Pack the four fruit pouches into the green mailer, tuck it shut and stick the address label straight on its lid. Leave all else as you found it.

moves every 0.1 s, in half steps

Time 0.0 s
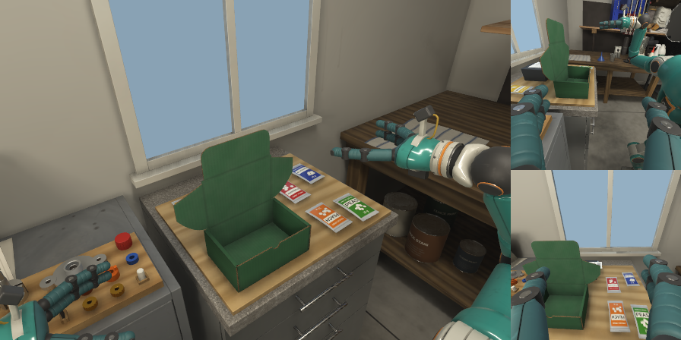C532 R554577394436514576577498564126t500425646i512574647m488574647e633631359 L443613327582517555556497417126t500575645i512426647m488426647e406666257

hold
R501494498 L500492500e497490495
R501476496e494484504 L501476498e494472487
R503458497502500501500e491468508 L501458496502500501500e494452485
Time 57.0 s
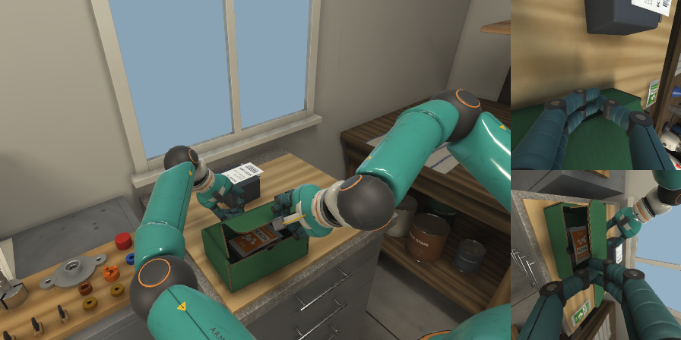C532 R512605371459562566468422554000t500495644i512499645m488499645e588562385 L486640414545584531573445541000t500507645i512497646m488497646e467599323

R501568498521502511500e471518492
R500568500518502510500e468510483
R500566500514500509500e470506482
R499546502504500501500t500515492i500488494m500489494e484508492
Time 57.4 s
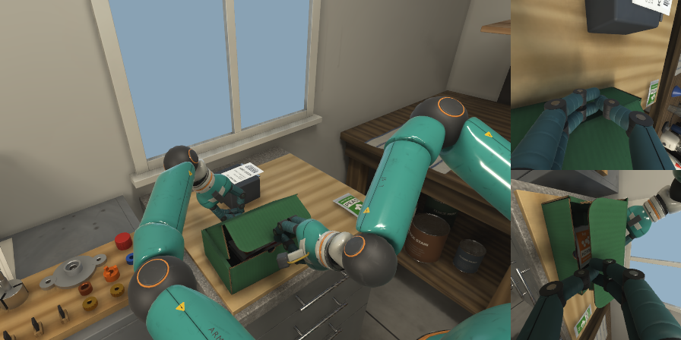C532 R513620370455549574475413542000t500495644i512499645m488499645e582564382 L486640414545584531573445541000t500507645i512497646m488497646e467599323

R499528504490500492500t500511495i500491496m500492496e502510507
R495518509479500487500t500507497i500494498m500495498e516508516
R491518514473500485500t500505498i500498499m500498499
R487522521473500485500
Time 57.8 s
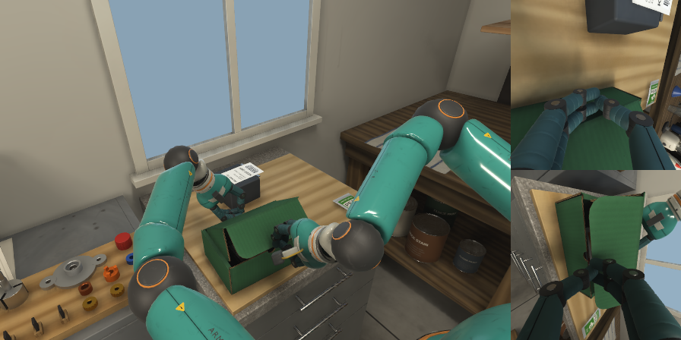C532 R512624371460564566467423555000t500494644i512500645m488500646e584566385 L486640414545584530573446541000t500507645i512497646m488497646e467599323

R485524525475500485500
R483522526481500487500t500508496i500496497m500496497e508530520
R482520528484500491500t500509496i500495497m500494497e505532516
R485524525489500494500t500510495i500494497
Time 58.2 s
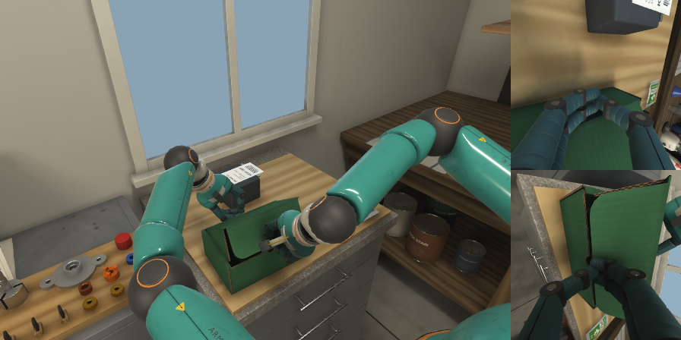C532 R509629377466575556461434565000t500495644i512501645m488501645e586572389 L486640414545584531573446541000t500507645i512497646m488497646e467599322

R489528520495500496500t500505498i500497499m500497499
R494528511t500499500i500501500m500501500
R497530503i500501500
R500520500i500501500m500501500
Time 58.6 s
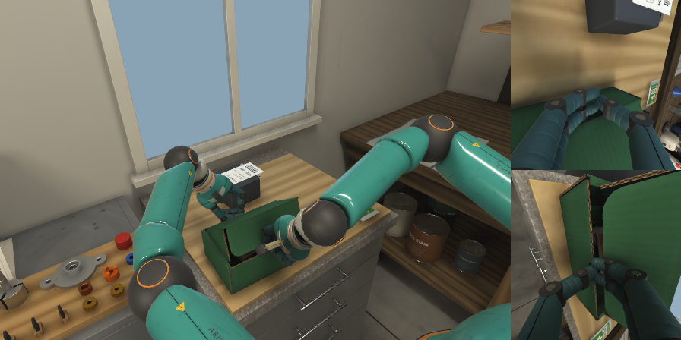C532 R508634379466576555461435565000t500494644i512502645m488502645e586576390 L486640414545584530573446541000t500507645i512497646m488497646e467599323

Ri500499500m500499500
R499508502
hold
Ri500498500 L500498500
L499488504
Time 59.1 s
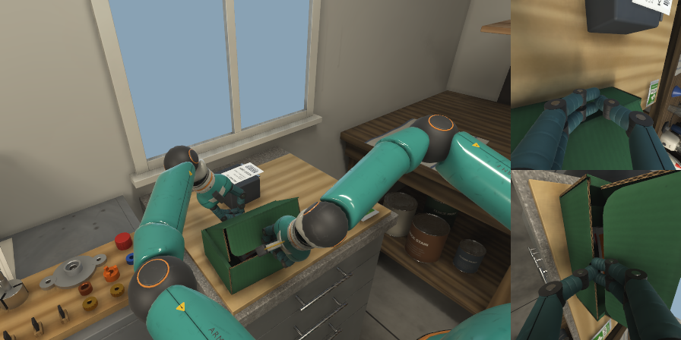C532 R508634378466576555461435565000t500494644i512502645m488502646e586576391 L486639414545584530573446542000t500507645i512497646m488497646e467599323

L496470505
L502444494
L511422479
L528420454
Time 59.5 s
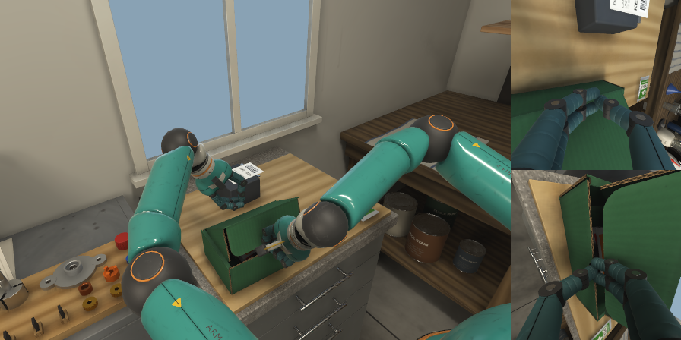C532 R508634378466576555461435565000t500494644i512502646m488502646e586576391 L488626411545584531573446542000t500507645i512497646m488497646e466594322

L539434435
L541464429
L535488438
L525508458
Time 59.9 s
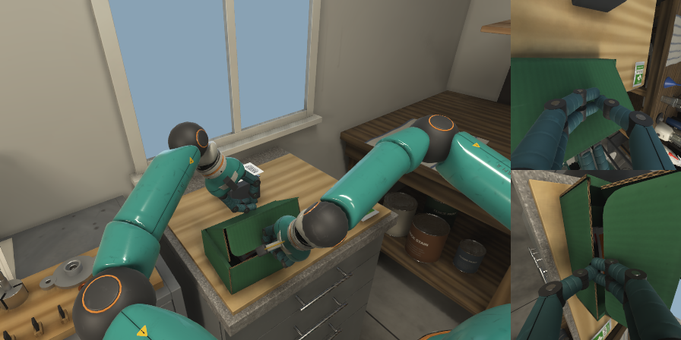C532 R508634378466576555461435565000t500494644i512502646m488502646e586576391 L496620397545584531573446542000t500507645i512497646m488497646e457590310

L514516477
L509522486
R500506500 L508524488
R504498495 L508524490
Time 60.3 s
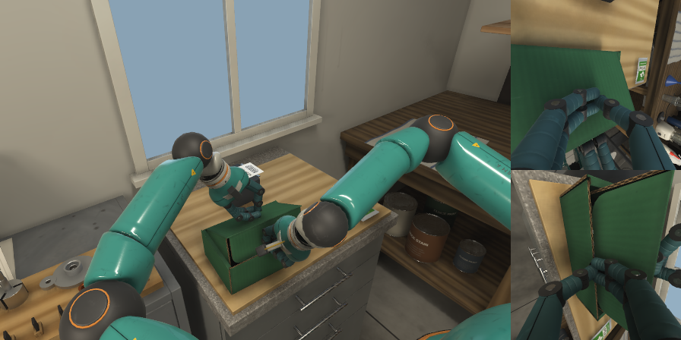C532 R508634378466576555461435565000t500494644i512502646m488502646e586576391 L498623394545584531573445542000t500507645i512497646m488499646e455592306

R508488488 L505524491
R514476477495500496500 L506524494
R520468466489500494500i500501500m500501500 L506526494
R522462465486500491500 L504530493
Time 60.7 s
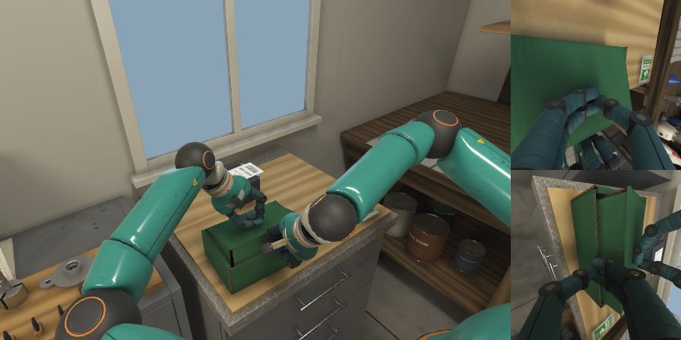C532 R511629373468580551459440568000t500494644i512502646m488502646e586574390 L499628392545584531573445542000t500507645i512497646m488499646e454594304

R519460468484500491500 L504536493
R514462477486502491500e507472492 L504534495
R509468484488502492500m500499500e504478493 L501532496
R505478491491500495500 L500524500
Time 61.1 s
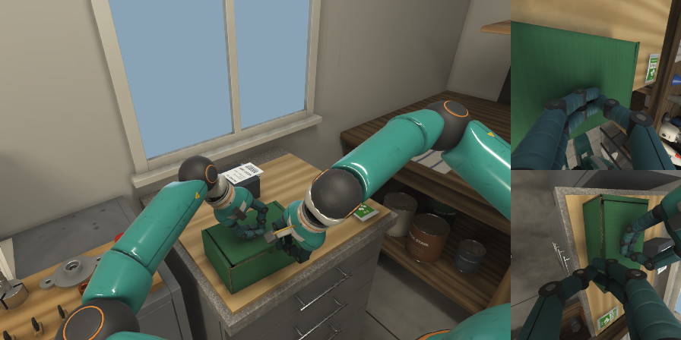C532 R514622368474586543456449574000t500494644i512502646m488502646e588569389 L500634391546584530573445542000t500507645i512497646m488499646e453597303

R501490496 L499518502
R500498500
hold
hold
L500508500
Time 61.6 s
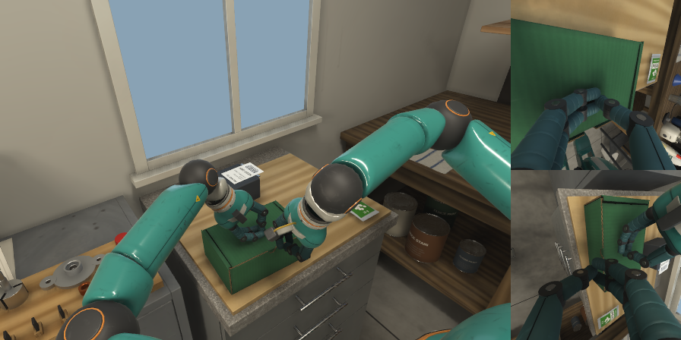C532 R514621367474587543455450574000t500494644i512502646m488502646e588569389 L500636391546584530573445542000t500507645i512498645m488499646e453598303

Ri500499500 L500512500
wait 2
L501510503i500499501
hold
R501500503 L501508503
